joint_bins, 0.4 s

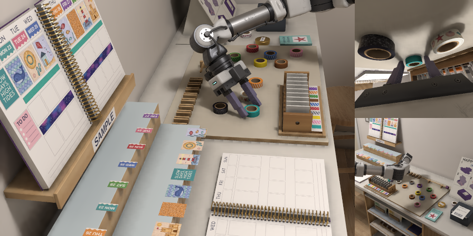R joints 33 76 -96 77 -64 99 -114, 681 119 28, -63 23 -74, -35 -94 0, 53. Torso joints 645. Camera 442 1105 647, 35 -77 -53, -93 -37 -8

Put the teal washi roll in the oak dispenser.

129 129 129 131 129 129 130 86 128
